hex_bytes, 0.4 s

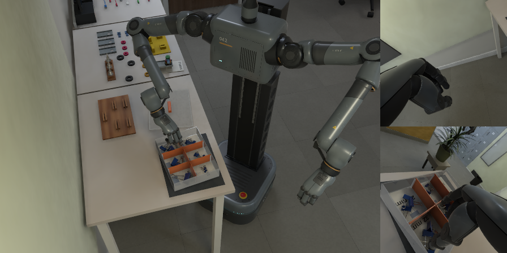R -119 1289 1096, 0 100 0, 68 0 -73, 64, tips 17 0 125, 28 97 126, 6 64 116, -13 48 104. L 390 1182 715, 0 100 1, 75 -1 66, 15, tips 17 -31 123, 25 -63 125, 6 -63 125, -13 -41 67. Base. Camera 1383, -2 74 67, 100 3 0

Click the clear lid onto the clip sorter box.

8008008008008008000007FA7D67F480181D7F88008AF8047DD92B813800800800800800800D74800800800800800800800800800800800800800800800
